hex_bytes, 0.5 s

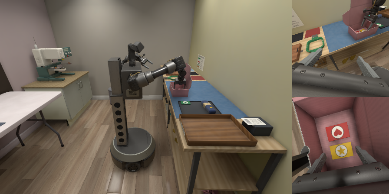R 354 553 1385, 1 96 29, 100 0 -3, 93. L 47 382 1784, 82 50 -28, -47 31 -83, 110. Base. Camera 615, -1 42 91, 100 2 0

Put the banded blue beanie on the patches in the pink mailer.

61980E48B7CD8077CC482800800800800800800000800800800
